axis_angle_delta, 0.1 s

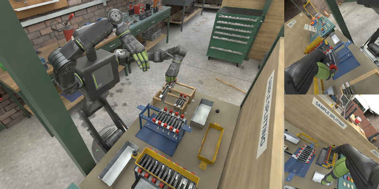R 428 9 624, 0 0 -100, 100 0 0, 96, tips 15 -12 123, 21 106 124, 4 106 125, -13 107 122, -28 104 102. L 448 292 344, 0 0 -100, -10 99 0, 2, tips 15 -35 124, 16 -60 126, 7 -45 63, -10 -43 56, -22 -41 51. Base. Camera 892 -489 1024, -50 55 -67, 77 64 -5

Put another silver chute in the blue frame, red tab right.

right position: 0.0 0.0 0.0; rotation: 0.97 -0.24 0.01 0.1; thumb: 0.0 0.0 0.0
left position: 0.1 -5.8 1.0; rotation: -0.95 -0.23 0.19 0.4; gripper: 0.0; thumb: 0.1 -0.9 -0.3; index: 0.2 1.1 -0.4; middle: 0.0 0.0 0.0; ring: 0.0 0.1 0.1; little: 0.0 0.0 0.0
base: 0.0 0.0 0.0
